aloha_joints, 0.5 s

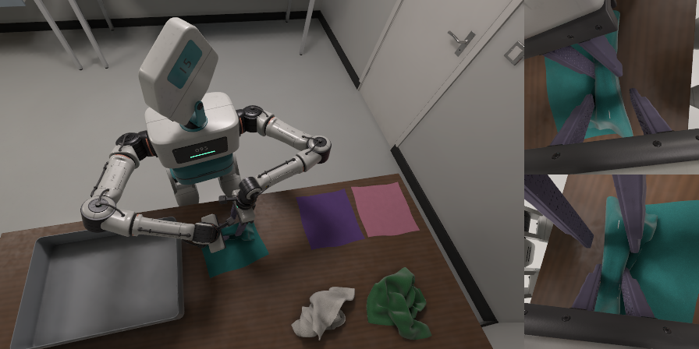R joints 107 22 -112 94 126 -65 -28, 402 -4 836, -23 28 -93, 97 0 -24, 33. L joints 101 36 -95 118 95 -72 -8, 396 49 861, 9 -25 -96, -100 -1 -9, 64. Torso joints 249. Base. Camera 752 -38 1888, -46 23 -86, 35 93 6
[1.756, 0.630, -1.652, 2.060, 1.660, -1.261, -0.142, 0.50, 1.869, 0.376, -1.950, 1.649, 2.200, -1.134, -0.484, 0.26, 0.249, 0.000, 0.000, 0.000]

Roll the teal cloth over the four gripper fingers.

[1.785, 0.651, -1.707, 2.286, 1.322, -1.227, 0.091, 0.48, 1.738, 0.278, -1.921, 1.321, 2.407, -1.407, -0.640, 0.18, 0.249, 0.000, 0.000, 0.000]
